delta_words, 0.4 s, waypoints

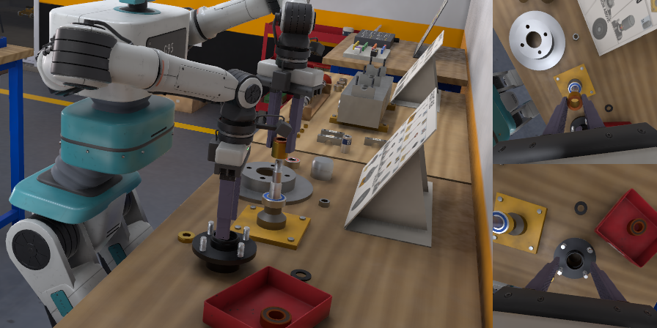R 18 535 1126, 0 100 0, -14 0 -99, 76. L 117 428 1304, 0 100 0, 85 0 -52, 34. Base. Camera 625, 4 35 94, 99 -10 0

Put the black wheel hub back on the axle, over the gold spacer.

R left 1 down 31 tipaway 0 close 34 L down 62 close 14 B500500500
